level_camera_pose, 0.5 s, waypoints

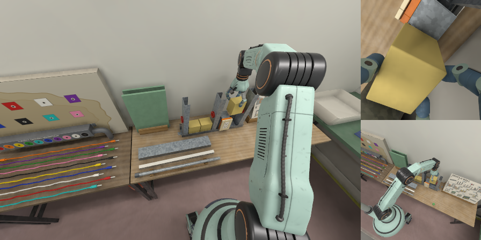R 339 522 602, 10 99 1, -28 2 96, 60, tips 0 -54 146, 24 18 145, -25 17 145. Base. Head -12 50. Camera 759, 0 77 64, 100 0 0
R585630401510599501472502596060t500500500i500500500m500500500 B500500500 E500500

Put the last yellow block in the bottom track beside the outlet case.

R587639402511599498478504598045t500512499i495494498m505494498
